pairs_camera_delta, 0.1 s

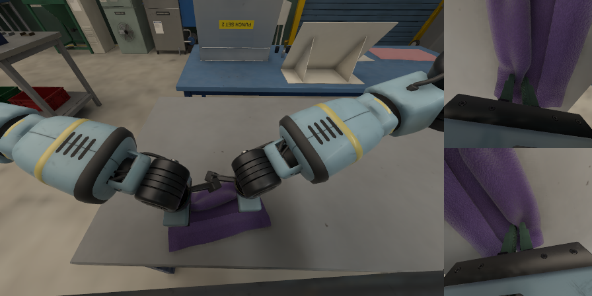R 59 138 474, -1 44 90, -7 -89 44, 9. L -99 166 449, -1 50 87, 5 86 -50, 17. Base. Head -3 48. Camera 469, 0 -67 -74

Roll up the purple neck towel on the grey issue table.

R: position x=+1 y=+0 z=+1 rotation rx=+0.1 ry=+0.2 rz=+0.5 grip=-1 | L: position x=-1 y=+3 z=+3 rotation rx=-0.3 ry=-0.1 rz=+0.1 grip=-6 | base forward=+0 left=+0 turn_left=+0.0
